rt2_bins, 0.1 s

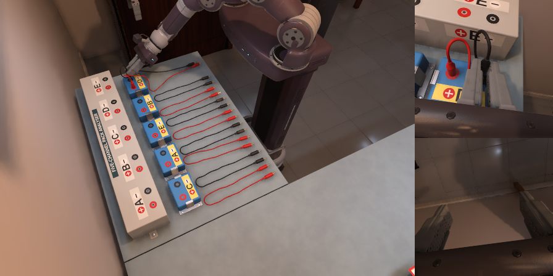R 398 -504 126, 0 0 -100, 0 100 0, 94. L 531 -175 88, 82 3 -58, 3 -100 -1, 11. Base. Camera 613 705 870, -24 -49 -84, -90 44 0

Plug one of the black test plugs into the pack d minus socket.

0 128 128 128 128 128 128 0 128 129 133 128 128 117 255 128 128 128
